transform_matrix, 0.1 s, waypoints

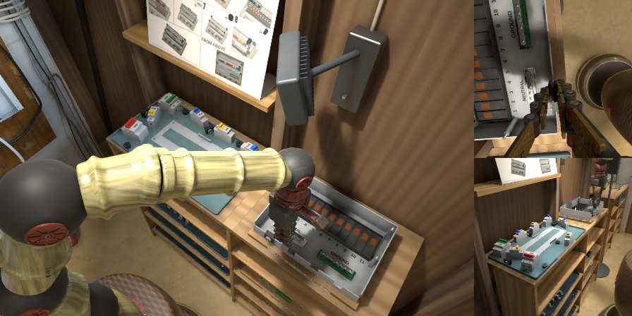R 437 -280 120, 1 -6 -100, -99 14 -1, 13. Base. Camera 65 -386 919, 51 35 -79, 55 -84 -1
matrix: -0.145 -0.989 0.005 0.437 -0.988 0.144 -0.064 -0.280 0.062 -0.014 -0.998 0.120; gripper: 0.013
base: 0.000 0.000 0.000

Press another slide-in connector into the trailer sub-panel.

matrix: -0.090 -0.996 -0.005 0.436 -0.993 0.091 -0.074 -0.302 0.074 -0.002 -0.997 0.107; gripper: 0.000
base: 0.000 0.001 0.000
